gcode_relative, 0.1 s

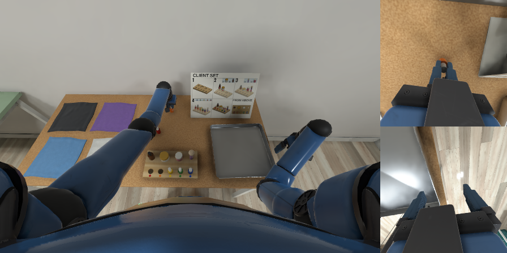R 395 -512 117, 0 0 -100, 0 -100 0, 94. L 741 131 71, 27 -4 -96, -14 -99 0, 15. Base. Head 0 58. Camera 100 0 827, 53 0 -85, 0 -100 0

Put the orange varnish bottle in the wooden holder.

T2 G91 G1 X-2.4 Y-0.1 Z13.0 A0.0 B0.0 C0.0 S0.0
